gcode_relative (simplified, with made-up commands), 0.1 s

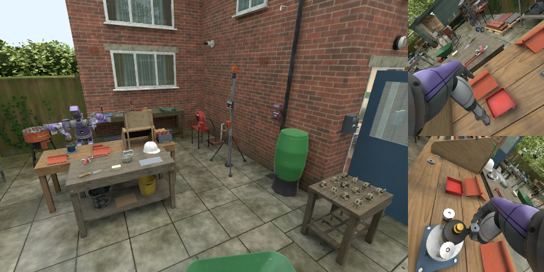R 562 -116 977, 0 0 -100, 47 88 0, 18, tips 14 30 124, 24 63 124, 6 63 124, -10 43 56. L 498 253 1098, 0 0 -100, -100 0 0, 72, tips 15 12 123, 15 -106 124, 6 -44 74, -10 -40 66. Base. Camera 4046 599 2097, -86 39 -34, 41 91 1

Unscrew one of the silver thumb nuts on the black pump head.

T1 G91 G1 X0.4 Y0.1 Z-0.3 A0.1 B0.0 C11.7 S3.3
T1 M100 (thumb) -0.4 -3.0 1.0
